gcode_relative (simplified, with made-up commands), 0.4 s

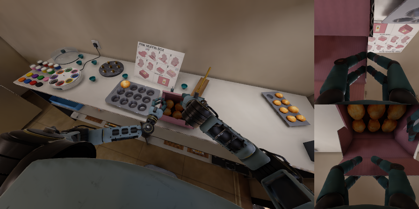R 485 -41 269, 77 0 -64, -1 100 0, 18, tips 18 -17 131, 19 17 131, -19 17 131, -19 -17 131. L 519 124 149, 100 -6 -8, 6 100 0, 0, tips 19 8 128, 19 -7 129, -19 -8 128, -19 6 129. Base. Head 18 55. Camera 122 24 693, 54 18 -82, 31 -95 0

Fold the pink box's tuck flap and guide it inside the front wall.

T1 G91 G1 X-10.3 Y-0.4 Z-46.5 A0.2 B3.8 C0.0 S17.7
T1 M100 (ring) 0.0 -0.4 1.0
T2 G91 G1 X-0.2 Y-0.4 Z0.2 A-0.2 B-0.1 C0.0 S0.0
